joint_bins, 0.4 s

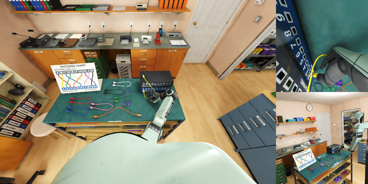R joints 63 27 68 48 -95 106, 533 -426 919, 93 35 -11, -16 11 -98, 9, tips 19 36 149, 21 76 151, 8 53 90, -13 49 80. Torso joints 703. Base. Head -31 52. Camera 94 -39 1676, 53 -32 -79, -51 -86 0

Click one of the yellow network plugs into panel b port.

111 115 150 120 149 151 19 128 128 128 128 128 128 128 128 128 128 128 128 128 128 128 128 128 128
